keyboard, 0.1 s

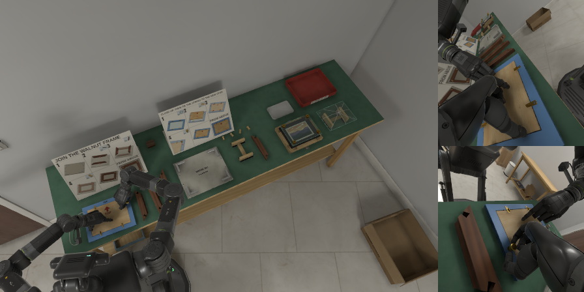R -492 1693 514, -1 100 0, -51 0 -86, 10, tips 18 29 106, 17 65 108, 7 43 75, -10 41 66, -21 39 59. L -614 1684 388, 0 100 0, -88 0 -48, 68, tips 16 10 123, 15 -102 125, 6 -44 74, -10 -40 66, -21 -39 60. Base. Camera 1709, 1 89 46, 100 -1 0

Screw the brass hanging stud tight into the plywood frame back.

R> d1 s2 L> x15
